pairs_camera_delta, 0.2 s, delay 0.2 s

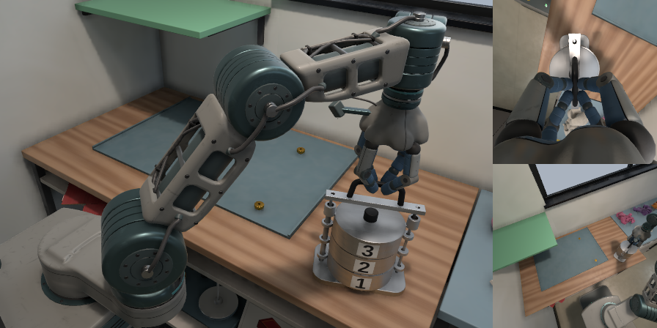R 242 33 754, -2 83 55, 85 -28 45, 15, tips 0 -17 156, 17 0 156, 0 18 156, -17 0 156. Base. Camera 667, 2 -84 -55

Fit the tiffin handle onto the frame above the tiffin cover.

position x=-1 y=+13 z=+9 rotation rx=+0.0 ry=+0.0 rz=-0.1 grip=-15 thumb thumb_x=+0 thumb_y=+11 thumb_z=-5 index index_x=-19 index_y=+0 index_z=-10 middle middle_x=+0 middle_y=-19 middle_z=-10 ring ring_x=+18 ring_y=+0 ring_z=-10 | base forward=+0 left=+0 turn_left=+0.0
